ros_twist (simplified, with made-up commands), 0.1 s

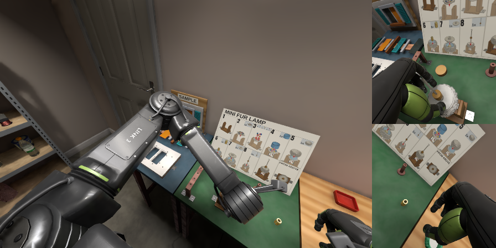R 360 -250 166, -1 1 -100, 100 7 -1, 14, tips 15 26 124, 15 67 126, 6 44 74, -10 40 66, -21 39 59. L 392 -9 140, 16 -23 -96, -82 -58 0, 20, tips 15 -23 124, 15 -71 125, 6 -44 74, -10 -40 66, -21 -39 59. Base. Camera 100 38 634, 71 37 -61, 46 -89 0

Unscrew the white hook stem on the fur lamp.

right_twist: {linear: {x: 0.000, y: 0.000, z: 0.000}, angular: {x: 0.00, y: 0.00, z: 0.00}}
right_gripper: {position: 0.015}
right_thumb: {thumb_x: 0.000, thumb_y: 0.000, thumb_z: 0.000}
right_index: {index_x: 0.000, index_y: 0.000, index_z: 0.000}
right_middle: {middle_x: 0.000, middle_y: 0.000, middle_z: 0.000}
right_ring: {ring_x: 0.000, ring_y: 0.000, ring_z: 0.000}
right_little: {little_x: 0.000, little_y: 0.000, little_z: 0.000}
left_twist: {linear: {x: 0.000, y: 0.000, z: 0.000}, angular: {x: 0.00, y: 0.00, z: 0.00}}
left_gripper: {position: 0.019}
left_thumb: {thumb_x: -0.005, thumb_y: -0.029, thumb_z: 0.000}
left_index: {index_x: -0.004, index_y: 0.030, index_z: 0.000}
left_middle: {middle_x: 0.000, middle_y: 0.000, middle_z: 0.000}
left_ring: {ring_x: 0.000, ring_y: 0.000, ring_z: 0.000}
left_little: {little_x: 0.000, little_y: 0.000, little_z: 0.000}
cmd_vel: {linear: {x: 0.000, y: 0.000}, angular: {z: 0.00}}
